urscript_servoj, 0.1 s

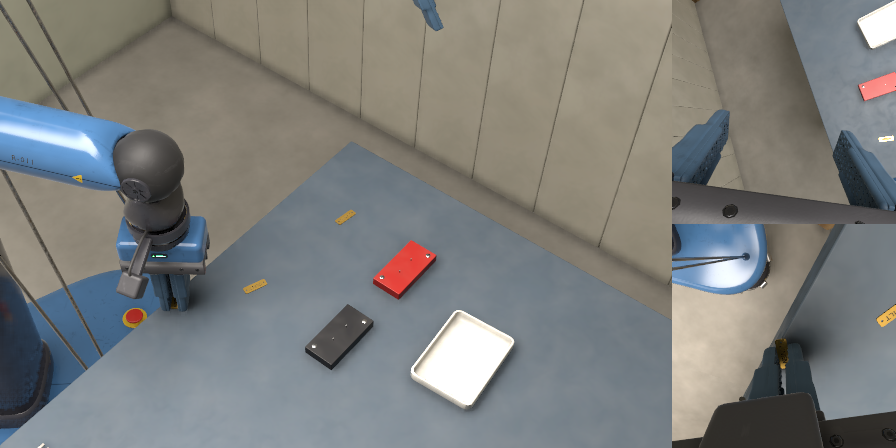R joints 14 -26 109 0 -84 -100, 264 -262 12, 0 0 -100, 100 -7 0, 9. L joints -27 30 93 2 -93 134, 620 -72 303, 43 -27 -86, -88 -32 -34, 94. Torso joints 845. Camera 425 -960 931, 3 66 -75, 100 -4 0
servoj([0.2443, -0.4458, 1.9106, -0.0021, -1.4624, -1.7430]) # right
rq_move(230) # right
servoj([-0.4749, 0.5222, 1.6253, 0.0395, -1.6179, 2.3381]) # left
rq_move(0) # left
set_torso([0.845])

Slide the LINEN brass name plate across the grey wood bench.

servoj([0.2434, -0.4430, 1.9046, 0.0011, -1.4678, -2.0566]) # right
rq_move(235) # right
servoj([-0.4744, 0.5239, 1.6215, 0.0398, -1.6164, 2.3378]) # left
